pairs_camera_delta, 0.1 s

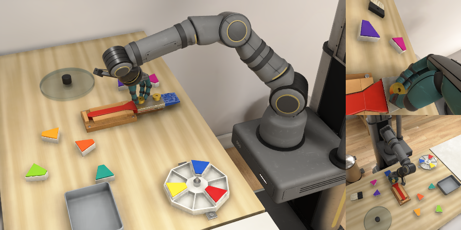R -99 -51 1325, 0 78 63, 50 -54 67, 18, tips 13 24 104, 18 54 105, 3 54 106. Base. Camera 843, 0 -78 -63

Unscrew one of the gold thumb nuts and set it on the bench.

position x=+0 y=+0 z=-1 rotation rx=+0.1 ry=-15.0 rz=-12.2 grip=-16 thumb thumb_x=+2 thumb_y=+15 thumb_z=-5 index index_x=+0 index_y=-10 index_z=-3 middle middle_x=+0 middle_y=-6 middle_z=-2 | base forward=+0 left=+0 turn_left=+0.0
